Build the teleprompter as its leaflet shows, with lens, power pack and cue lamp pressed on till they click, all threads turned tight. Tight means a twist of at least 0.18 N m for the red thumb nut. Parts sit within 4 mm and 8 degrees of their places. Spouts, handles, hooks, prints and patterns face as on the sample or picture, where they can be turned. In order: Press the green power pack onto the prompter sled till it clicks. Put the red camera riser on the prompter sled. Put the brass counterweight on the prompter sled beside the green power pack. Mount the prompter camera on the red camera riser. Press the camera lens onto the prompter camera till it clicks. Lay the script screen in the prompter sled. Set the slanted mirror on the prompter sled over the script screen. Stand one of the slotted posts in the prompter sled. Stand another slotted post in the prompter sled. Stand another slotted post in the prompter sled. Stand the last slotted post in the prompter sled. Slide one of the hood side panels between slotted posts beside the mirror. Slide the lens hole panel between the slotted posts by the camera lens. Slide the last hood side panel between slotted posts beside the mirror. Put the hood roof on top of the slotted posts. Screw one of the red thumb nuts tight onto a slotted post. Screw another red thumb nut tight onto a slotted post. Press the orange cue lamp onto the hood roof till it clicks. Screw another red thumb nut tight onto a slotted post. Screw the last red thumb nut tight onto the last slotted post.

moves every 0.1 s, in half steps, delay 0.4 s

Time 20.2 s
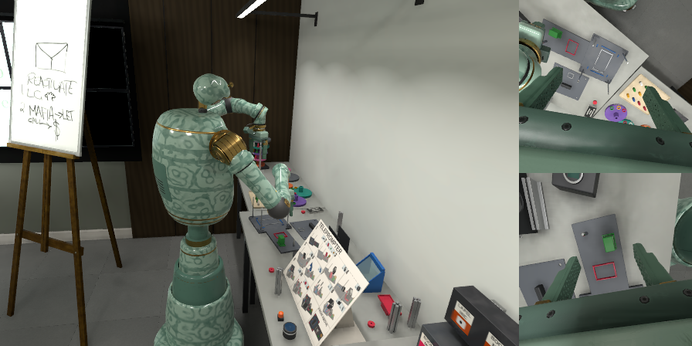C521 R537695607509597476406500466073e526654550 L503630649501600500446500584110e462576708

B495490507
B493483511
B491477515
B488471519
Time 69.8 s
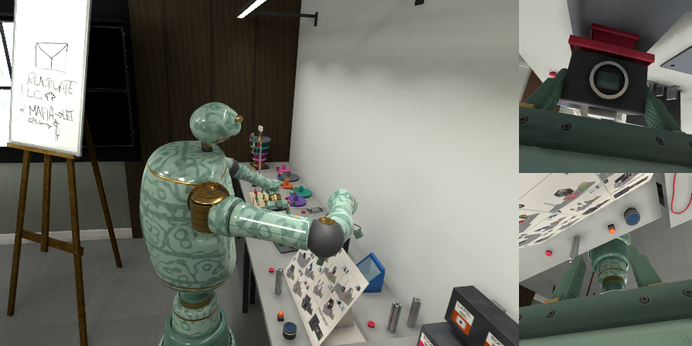C521 R557671487474597502491499400058e542609421 L539718628524571433594500533093e469643638

hold
L500498500500500500510
hold
L499500498
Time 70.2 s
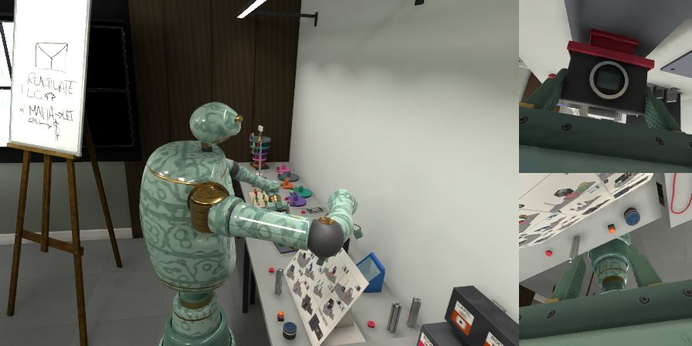C521 R556671487474597502491499400058e542609421 L538719628524571433594500533093e469644637

hold
L499490498
L497468499e480492510
L498442501e471480517
L498422501
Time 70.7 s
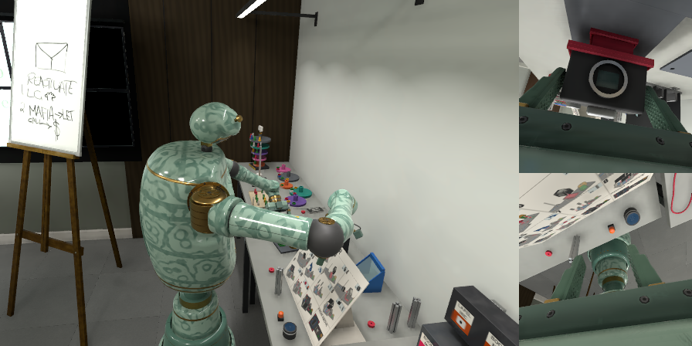C521 R556671487474597502491499400058e542609421 L539719628524571434594500533103e469644637

L500418487502504495466
L498430462505514488500
L497454443509522482500
L498480431510526477500
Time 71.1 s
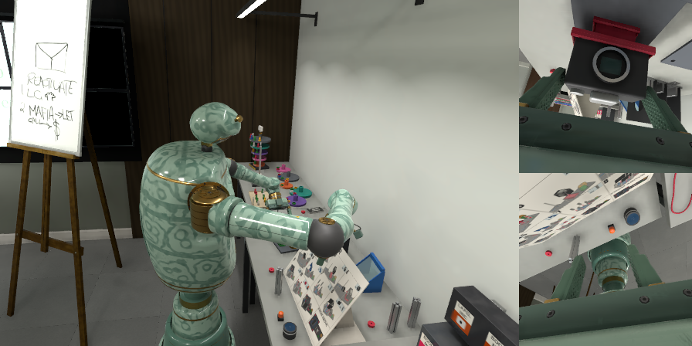C521 R556671487474597502491499400058e542609421 L539713628524571434594500533103e466642639

L499496428509528475500
L499500428509528475500
L498500427511526474500
L498502427512526476500
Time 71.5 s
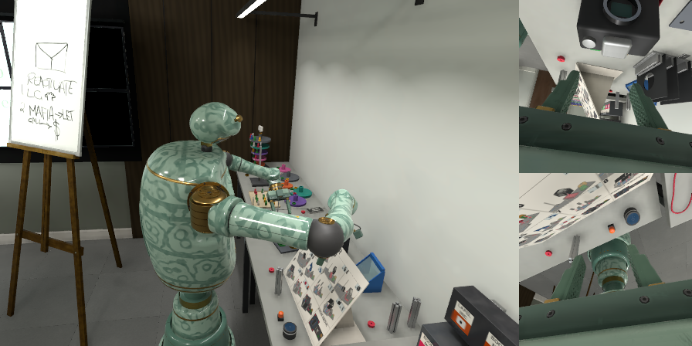C521 R556671487474597502491499400058e542609421 L538698620524572435597489523069e458634644

L496502428512528476500
L496502428512528476500e505506497
L498500427511526474500
L501498428509526475500
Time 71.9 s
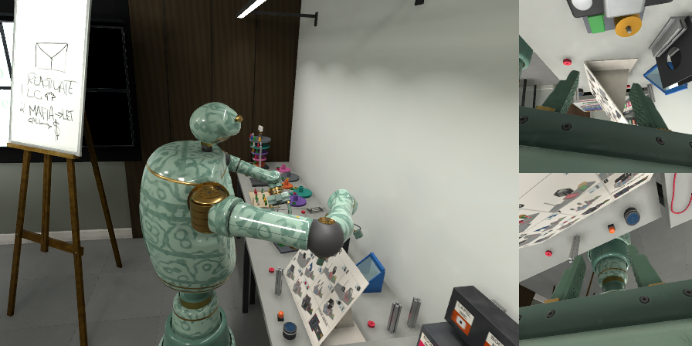C521 R556671487474597502491499400058e542609421 L538699606524573436596472504069e457635643

L498500427510528477500
L499502428512528476500
L498502427512526476500
L498500427512526476500
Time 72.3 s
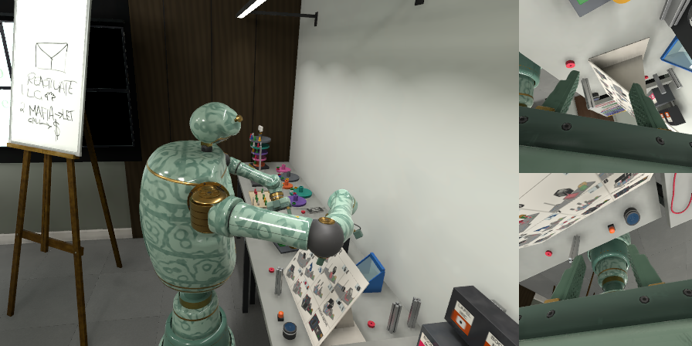C521 R556671487474597502491499400058e542609421 L538699591525574438588456482069e457637643

L497500429512526476500
L499500428512528476500
L498500427512528476500
L498500427511526474500
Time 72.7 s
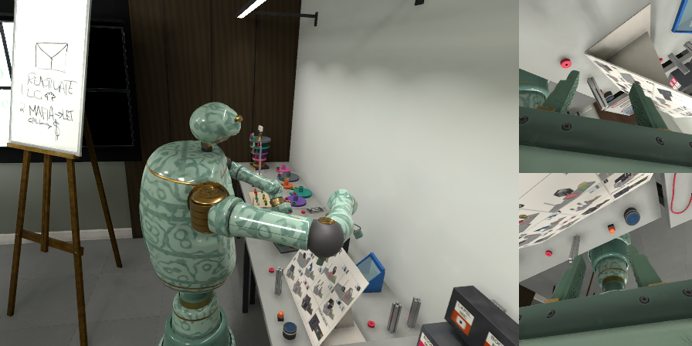C521 R556671487474597502491499400058e542609421 L538700576526575439573444462069e460642640

L499500428511526474500
L498502427512528476500
L499500428512526476500
L498500427510526477500
